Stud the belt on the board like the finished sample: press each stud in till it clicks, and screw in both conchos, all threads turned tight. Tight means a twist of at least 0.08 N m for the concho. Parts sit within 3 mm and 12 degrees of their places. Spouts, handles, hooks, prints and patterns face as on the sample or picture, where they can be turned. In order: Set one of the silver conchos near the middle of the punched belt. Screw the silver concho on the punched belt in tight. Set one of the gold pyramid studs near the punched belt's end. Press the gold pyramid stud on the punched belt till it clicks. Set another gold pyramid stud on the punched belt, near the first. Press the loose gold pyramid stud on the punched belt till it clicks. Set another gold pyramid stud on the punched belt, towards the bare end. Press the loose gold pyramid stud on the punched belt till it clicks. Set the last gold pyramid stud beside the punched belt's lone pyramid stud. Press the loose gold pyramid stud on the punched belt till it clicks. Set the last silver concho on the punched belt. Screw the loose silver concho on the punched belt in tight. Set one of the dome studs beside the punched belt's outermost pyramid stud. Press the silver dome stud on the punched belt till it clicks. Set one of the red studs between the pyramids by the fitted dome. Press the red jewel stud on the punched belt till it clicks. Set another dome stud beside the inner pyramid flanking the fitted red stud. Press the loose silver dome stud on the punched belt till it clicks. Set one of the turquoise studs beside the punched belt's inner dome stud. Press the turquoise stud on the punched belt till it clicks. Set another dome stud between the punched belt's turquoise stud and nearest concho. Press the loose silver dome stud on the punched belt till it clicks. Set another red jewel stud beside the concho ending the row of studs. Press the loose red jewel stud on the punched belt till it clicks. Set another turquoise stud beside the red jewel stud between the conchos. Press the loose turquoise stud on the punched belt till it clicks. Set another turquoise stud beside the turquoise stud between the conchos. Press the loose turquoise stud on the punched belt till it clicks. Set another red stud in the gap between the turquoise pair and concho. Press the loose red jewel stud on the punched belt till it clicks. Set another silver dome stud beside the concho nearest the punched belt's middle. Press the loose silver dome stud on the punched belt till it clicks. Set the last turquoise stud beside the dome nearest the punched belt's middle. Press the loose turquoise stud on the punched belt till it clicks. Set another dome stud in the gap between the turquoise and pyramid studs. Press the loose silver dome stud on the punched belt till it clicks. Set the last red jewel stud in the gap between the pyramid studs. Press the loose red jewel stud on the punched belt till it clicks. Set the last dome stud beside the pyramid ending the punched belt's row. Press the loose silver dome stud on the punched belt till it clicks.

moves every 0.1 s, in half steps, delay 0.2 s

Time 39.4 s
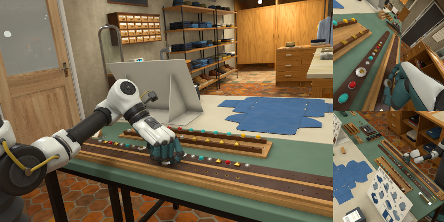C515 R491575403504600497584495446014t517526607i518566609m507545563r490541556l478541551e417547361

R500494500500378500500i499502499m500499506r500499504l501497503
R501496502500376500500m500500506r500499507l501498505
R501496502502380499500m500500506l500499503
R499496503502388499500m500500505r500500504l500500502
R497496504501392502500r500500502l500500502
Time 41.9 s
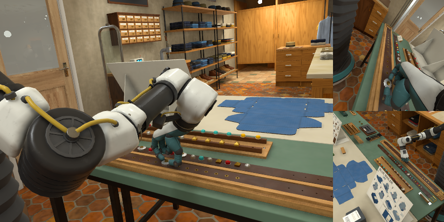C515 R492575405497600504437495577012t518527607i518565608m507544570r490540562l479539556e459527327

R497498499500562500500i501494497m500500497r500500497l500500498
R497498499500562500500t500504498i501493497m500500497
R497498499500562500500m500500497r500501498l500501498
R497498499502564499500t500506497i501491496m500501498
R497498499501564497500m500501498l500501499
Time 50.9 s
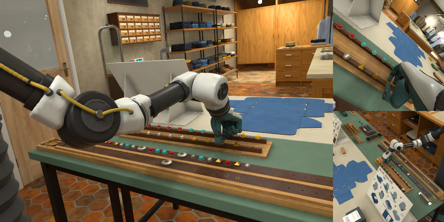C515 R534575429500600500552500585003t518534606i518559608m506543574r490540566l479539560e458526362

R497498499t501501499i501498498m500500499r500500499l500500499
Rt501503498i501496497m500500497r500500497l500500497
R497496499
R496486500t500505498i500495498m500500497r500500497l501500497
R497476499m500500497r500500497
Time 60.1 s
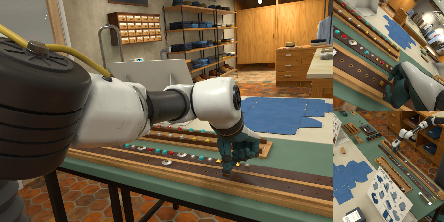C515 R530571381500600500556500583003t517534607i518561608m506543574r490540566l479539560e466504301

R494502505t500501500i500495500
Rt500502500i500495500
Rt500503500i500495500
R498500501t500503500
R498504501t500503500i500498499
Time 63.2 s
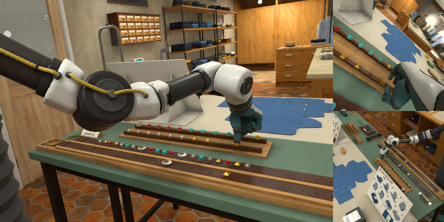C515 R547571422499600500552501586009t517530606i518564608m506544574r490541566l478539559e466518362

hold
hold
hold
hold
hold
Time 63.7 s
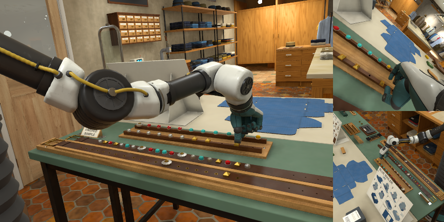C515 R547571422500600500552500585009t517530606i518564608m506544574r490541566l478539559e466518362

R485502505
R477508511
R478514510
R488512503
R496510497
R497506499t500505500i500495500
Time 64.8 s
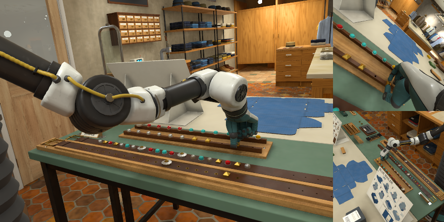C515 R544575423500600500552500585003t517534607i518560608m506544574r490541566l478539559e464520363

Rt500500499i500499499
Rt501504499i501498498m500500499r500500499l500500499
Rt501505498i501497497m500500497r500500497l501500497
R496486497i501496498
R496478500t500504498i500495498m500500497r500500497l501501497
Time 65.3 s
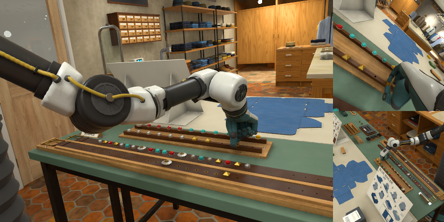C515 R544575423500600500552500585003t517532606i519557608m506544574r490541566l478539559e464520363

R496468497t500504498m500500497r499500497
R491468491i501494497m500500497l500500498
R480472472m500500497r500500497l500500498
R464480453499502503500
R449486429500502504500m500500497r500501497l500501498
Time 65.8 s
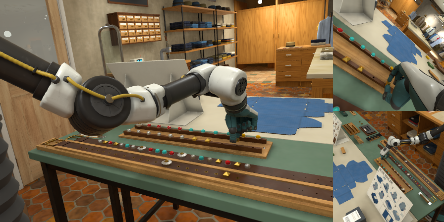C515 R544571423500600500552500585002t518533607i518557608m507544569r490540561l479540555e464521361

R436490413500504504500
R428494404501502506500m500500497r500501498l500501498
R428496406501502506500
R435502414499502507500
R442506426499504507500m500501499r499501499
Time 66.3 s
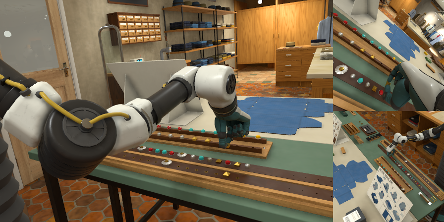C515 R532568406498600500554501584002t518533607i518557608m507544564r490541557l478541552e461526331

R455508444
R469508462500502504500
R483506479500502504500
hold
hold
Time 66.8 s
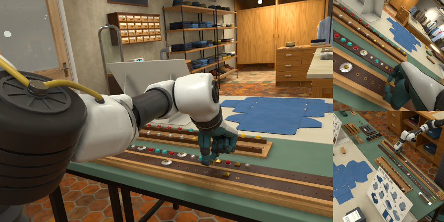C515 R519570389494600499556504583003t518533607i518557608m507545563r490542556l478541551e463511303

R499496503
hold
hold
hold
R499498503
hold
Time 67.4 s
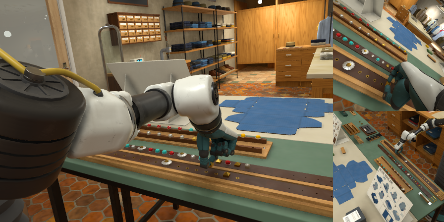C515 R519570388492600499556505583003t518533607i518557608m507545563r490542556l478541551e463509302

hold
hold
R487506506501500502500
R478514510
R480516509503500501500
R490512507
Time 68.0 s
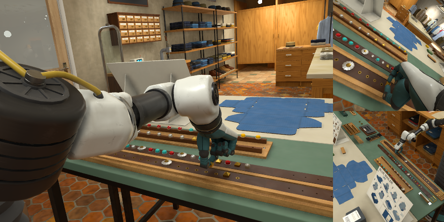C515 R518571388492600500556505583003t518533607i518557608m507545563r490542556l478541551e463510303

R496508502
R498506501
R500502500
hold
hold
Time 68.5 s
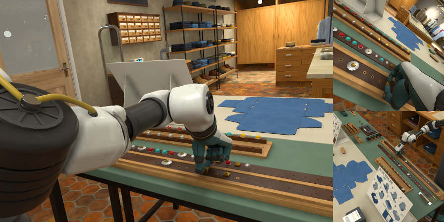C515 R516574389492600501556504583003t518533607i518557608m507545563r490542556l478541551e460514304

hold
hold
Rt500502499i501497499
Rt500500499i500499500
R497498499t500498500i500502500
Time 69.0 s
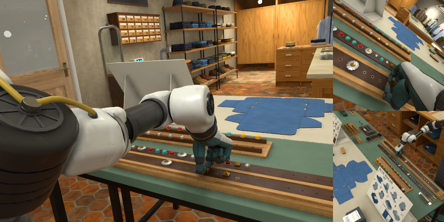C515 R516575389492600501556504583003t518533607i518557608m507545563r490542556l478541551e460515304

Rt500495502i499505500
Rt500495500i499508499m500499503r500499502l500499501
Rt500498499m500499507r501497503l501497503
Ri500503500m500498507r500499506l501498505
Rm500500506r500500504l500499503
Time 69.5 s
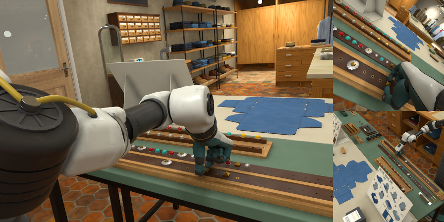C515 R516575389492600501556504583009t518529608i518562608m507544563r490542557l478541551e460514304

R498492501t500501500m500500505r500499503l500500502
R498482501r500500502l500500502
R499478503499502498500t500505500i500495500r500500504l501500504
R501482502498502496500
R501488502499504494500i500495500
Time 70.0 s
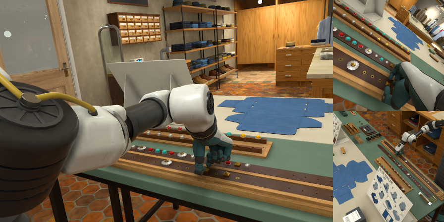C515 R516574389492600501556504583010t518529606i518565608m507543573r490540563l478539556e460513303

R498492501498506492500t500502500i501495500
R498494501499506489500i501495500
R496498502499504489500t500502500i501494500
R496500502499504494500t500503500i500495500
Rt500503500i500496499
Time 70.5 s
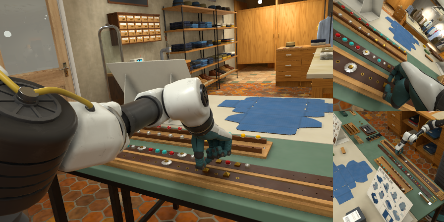C515 R516571389497600500559502580001t518534607i519557608m507543574r490540566l479539560e460513302

R499500503t500503500
R498504501t500503500
R498508501t500504500i500499500
R498514501t500505500
R498518501t500502499i500498499
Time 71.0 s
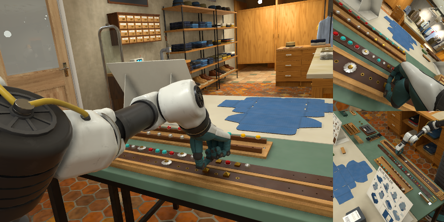C515 R516572389500600500561500579000t518538607i519552608m507543574r490540566l479539560e458515302

R497526499t501506496i502492495m500500498r500500498l500501498
R496532497t502510494i503487492m500500497r500500497l500500497
R496540497498500501500t501507497i501490495m500500497r500500497
R496542495t501504500i499494498m500500497r500500497l501500498
Rt501503502i500496500r500501498l500501498
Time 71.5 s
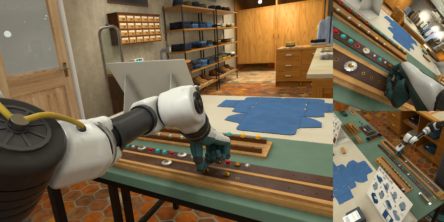C515 R516574389501600501560499580000t517541603i521552606m507543572r490540564l479539558e456518304

Rl500501499
hold
hold
R497508495t501503503i500497501m500500501r500500501l501500501
R498480496t501498504i499503502m500500502r500500502l500500502
R503468516497500504500t501491505i498510502m500499503l500499503
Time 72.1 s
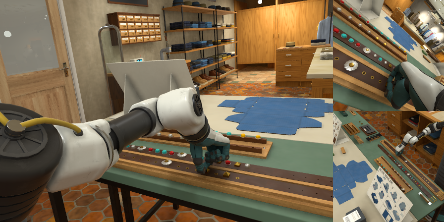C515 R516575390502600501560498580000t516540602i520552605m507543569r490541561l478540555e456520305

R508460545500496500500t501489502i499512501m499499503r500500502l500499503
R512466576502494499500m499500502r500500502l500500502
R520478597499494498500m500501502r500500502l501500501
R524488611499494498500t500499500
R525496614500492500500
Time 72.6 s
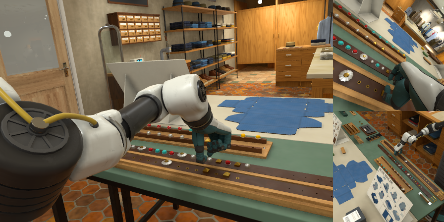C515 R519569396500600500559500581007t518531606i518563608m506542573r490541564l478539559e458522311

R527502609500494500500
R526504605500494500500
R520508593499494498500
R516510576501494497500
R510506544
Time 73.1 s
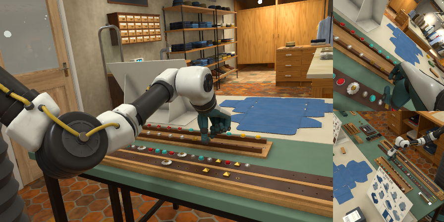C515 R525569423499600500554501584009t518530606i518564608m507543574r490541565l479539560e455532349

R503500516
hold
hold
hold
hold
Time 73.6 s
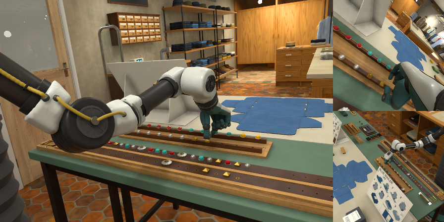C515 R527571434500600500552500586009t518530606i518565608m507543574r490541565l479539560e454529362

R497496499
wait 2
R485502505
R477508511
R478514510
R490512502
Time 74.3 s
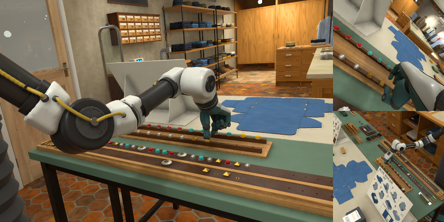C515 R527571434500600500552500585009t518530606i518565608m507543574r490541565l479539560e454530362

R497510499
R497508499t500505500i500495500
hold
R496500500i500495500
Ri501495500
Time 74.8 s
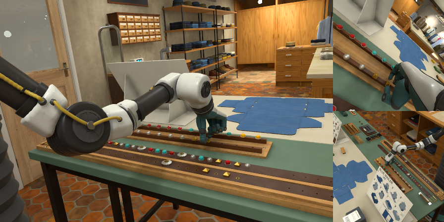C515 R525575435500600500552500585008t518531606i518563608m507543574r490541565l479539560e452531363

Rt500496500i501495500
Rt500498499i500499499
Rt500501499i500498498m500500498r500500499l500500499
Rt500504498i500497497m500500497r500500497l500500497
Rm500500497
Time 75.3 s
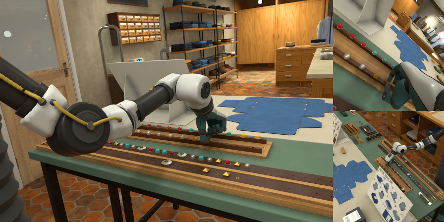C515 R525575435500600500552500585004t518532606i519557608m507543574r490541565l479539560e452531363

R497486499t500504498i501495498m500500497r500500497l501500497
R497476499m500500497r500500497
R496468500m500500497l501501498
R489468496m500500497r500500497l500500498
R472472487498500501500
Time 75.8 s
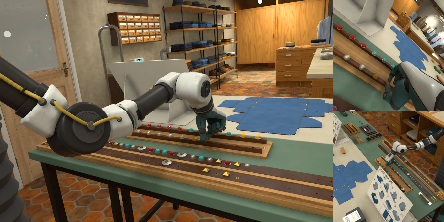C515 R524573435500600500552500585002t518534606i518558608m507544569r490541561l479539556e452531363

R452480474499502503500m500500497r500501497l500500498
R428486461500502504500
R412492451500504504500
R402494447500502504500m500501498r499501499l500501499
R401496445499502507500
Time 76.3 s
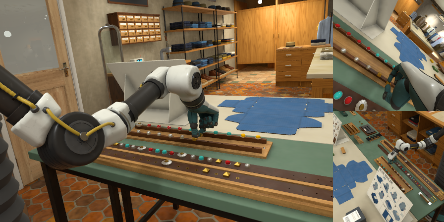C515 R516568431499600500553501585002t518534606i519558608m507544565r491541557l479540553e449535355

R402496447499502507500
R404498446499504507500m500501499r500501499l500501499
R408496451
R423494459500502504500
R453496476
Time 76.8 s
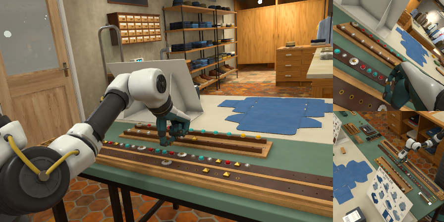C515 R493568417495600500555503583003t518534606i519558608m507545563r490542556l478541552e438542335

R480498492
hold
hold
hold
hold
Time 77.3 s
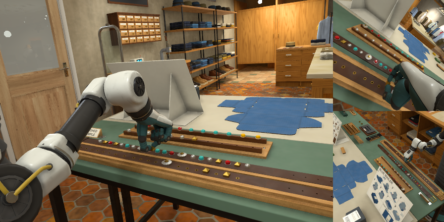C515 R482567411493600500556504583003t518534606i519558608m507545562r490543556l478542551e433543327

R499498503
hold
R497500504
hold
hold
hold
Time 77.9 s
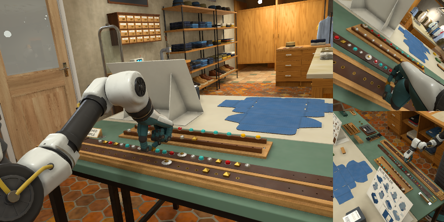C515 R482568412493600500556504583003t518534606i519558608m507545562r490543556l478542551e433543327

B500504500
B500513500
B501527500
B501541501
B502553501
B502560501
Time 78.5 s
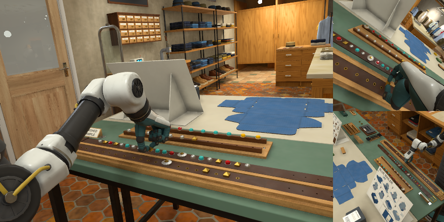C515 R479568414492600500556504583003t518534606i519558608m507545562r490543556l478542551e428544331

B502563501
B501561501
B501556501
B501548501
B501537501
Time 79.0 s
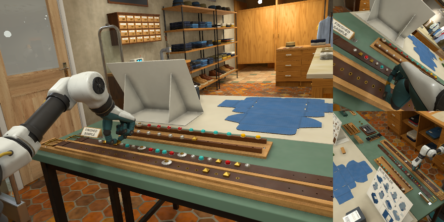C515 R452567432493600499555504583003t518534606i519558608m507545562r490543556l478542551e403544347

B501522500
R504498498 B500509500
hold
hold
hold
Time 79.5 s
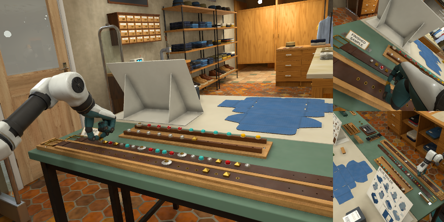C515 R438567441493600499555504583003t518534606i519558608m507545562r490543556l478542551e390543355

hold
hold
hold
hold
hold
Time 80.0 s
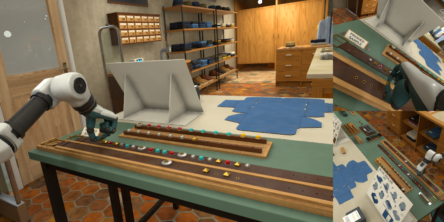C515 R439568440493600500555504583003t518534606i519558608m507545562r490543556l478542551e390544355

hold
hold
R495504494
R491510486
R491512482500502500500
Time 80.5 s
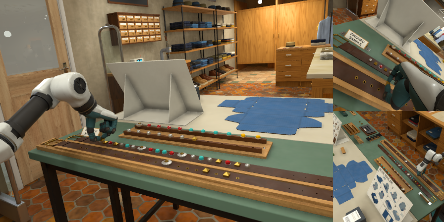C515 R440568440493600500555504583003t518534606i519558608m507545562r490543556l478542551e390543355

R495508485
R498504490
hold
hold
hold
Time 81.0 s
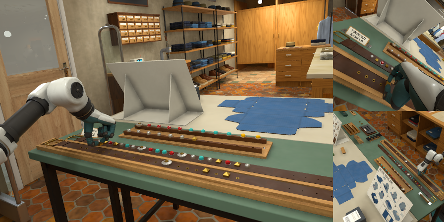C515 R438570436493600500556504583003t518534606i519558608m507545562r490543556l478542551e390542350

R485506510502502504500
R474516515503502505500
R477518513
R489514505
R498510501
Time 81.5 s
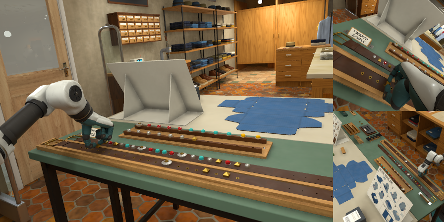C515 R435573438490600501557505582003t518534606i519558608m507545562r490543556l478542551e387544352

R500506500
hold
R498500501
hold
hold
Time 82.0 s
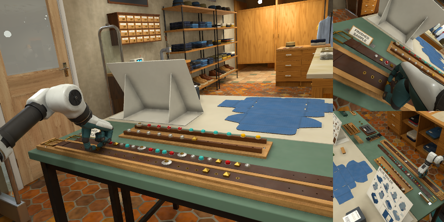C515 R435575438490600501557505582003t518534606i519558608m507545562r490543556l478542551e384545352

R498494501
R498490501
hold
R499494503
R499498503
